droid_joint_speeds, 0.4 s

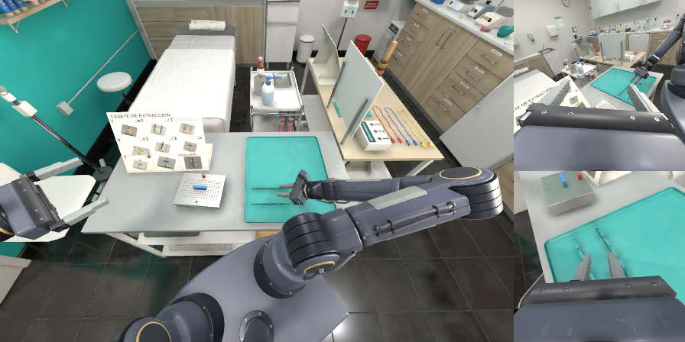R joints 112 52 52 130 19 13 45, 305 -331 80, 65 44 -62, 57 -82 0, 32. L joints 10 8 -15 110 63 85 40, 412 174 436, 25 -96 -16, -94 -20 -27, 110. Torso joints 584. Base. Head -32 55. Camera 32 -38 787, 49 -30 -82, -52 -85 0

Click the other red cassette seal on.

[0.23, -0.19, -0.26, -0.50, -0.27, 0.97, -0.16, 0.71, 0.00, 0.00, 0.00, 0.00, 0.00, 0.00, 0.00, 0.00, 0.000, 0.000, 0.000, 0.000, 0.00, 0.00]
